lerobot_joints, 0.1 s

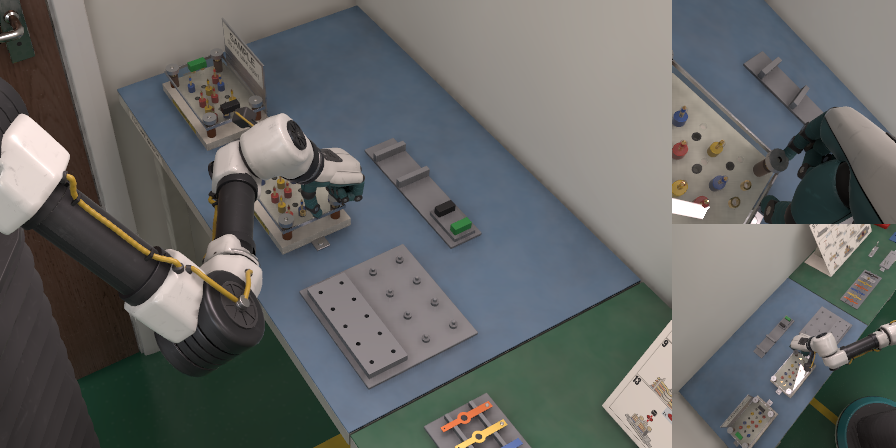R joints -13 42 102 9 -65 60, 381 -498 64, 0 0 -100, 72 -69 0, 23, tips 15 23 124, 13 79 126, 6 43 74, -10 40 66, -21 39 59. Torso joints 447. Base. Camera -648 -618 1145, 67 7 -74, 10 -99 -1
{"j1.pos": -12.8, "j2.pos": 41.9, "j3.pos": 101.7, "j4.pos": 8.9, "j5.pos": -64.5, "j6.pos": 60.0, "grip.pos": 24, "thumb_x.pos": 15.3, "thumb_y.pos": 23.0, "thumb_z.pos": 124.1, "index_x.pos": 13.1, "index_y.pos": 79.2, "index_z.pos": 125.9, "middle_x.pos": 6.1, "middle_y.pos": 43.5, "middle_z.pos": 74.2, "ring_x.pos": -9.7, "ring_y.pos": 40.0, "ring_z.pos": 65.6, "little_x.pos": -21.2, "little_y.pos": 39.4, "little_z.pos": 59.3, "t1.pos": 446.6, "forward.pos": 0.0, "left.pos": 0.0, "turn_left.pos": 0.0}

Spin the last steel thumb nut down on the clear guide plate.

{"j1.pos": -14.8, "j2.pos": 42.8, "j3.pos": 103.1, "j4.pos": 8.9, "j5.pos": -64.3, "j6.pos": 61.6, "grip.pos": 8, "thumb_x.pos": 15.5, "thumb_y.pos": 23.8, "thumb_z.pos": 124.1, "index_x.pos": 14.7, "index_y.pos": 65.7, "index_z.pos": 123.9, "middle_x.pos": 6.0, "middle_y.pos": 43.5, "middle_z.pos": 74.3, "ring_x.pos": -9.8, "ring_y.pos": 39.9, "ring_z.pos": 65.6, "little_x.pos": -20.9, "little_y.pos": 39.1, "little_z.pos": 59.0, "t1.pos": 446.6, "forward.pos": 0.2, "left.pos": 0.1, "turn_left.pos": 0.0}
